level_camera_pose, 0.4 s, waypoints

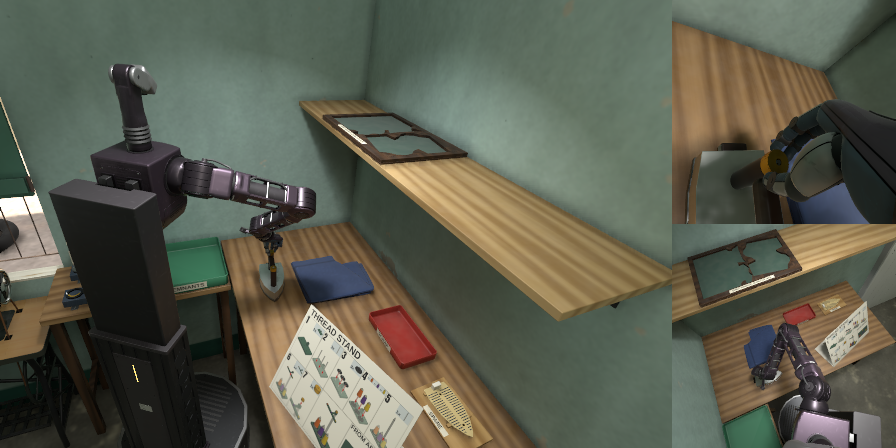R -197 910 1261, 0 100 0, 42 0 91, 19, tips 12 23 104, 20 54 106, 5 54 105, -8 34 52, -17 33 47. Base. Camera 1048, 4 51 86, 100 -8 0
R451727565500600500542500591019t500500500i500500500m500500500r500500500l500500500 B500500500

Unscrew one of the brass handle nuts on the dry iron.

R451727565500600500469500595003t502512497i499491498m500497499r500500498l500500497
